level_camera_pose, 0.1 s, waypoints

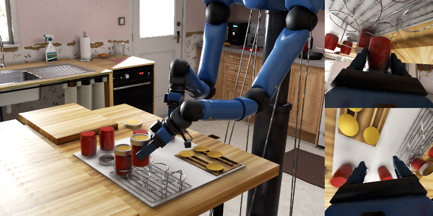R 52 522 1458, -9 98 -19, -26 -21 -94, 77. L -61 538 1213, -73 68 6, -7 0 -100, 66. Base. Camera 669, 0 30 95, 100 -1 0
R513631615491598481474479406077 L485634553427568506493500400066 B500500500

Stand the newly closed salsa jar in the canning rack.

R513630615 L484637552427568502498500400051
